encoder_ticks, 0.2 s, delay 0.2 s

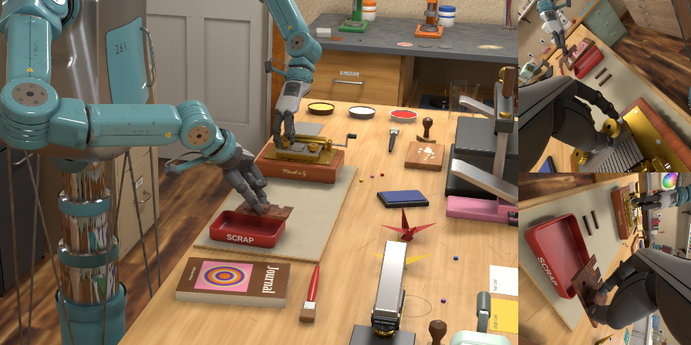R joints 37 61 -50 104 80 -40 -74, 490 -262 107, 57 -6 -82, 2 100 -6, 8, tips 16 30 124, 16 62 126, 7 45 63. L joints 95 38 -124 90 -46 34 111, 446 139 93, 0 0 -100, -1 100 0, 3, tips 3 -34 124, 28 -60 126, 7 -45 69. Torso joints 426. Base. Camera 843 -1717 755, -22 90 -36, 97 25 2
2473,2738,1475,3229,2959,1591,1201,8,16,30,124,16,62,126,7,45,63,3127,2481,636,3071,1527,2437,3306,3,3,-34,124,28,-60,126,7,-45,69,426,0,0,2048

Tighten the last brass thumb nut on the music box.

2473,2739,1475,3230,2959,1591,1202,0,17,45,120,18,46,120,7,45,63,3125,2480,637,3069,1527,2437,3304,11,4,-28,124,27,-66,125,7,-45,69,426,0,0,2048
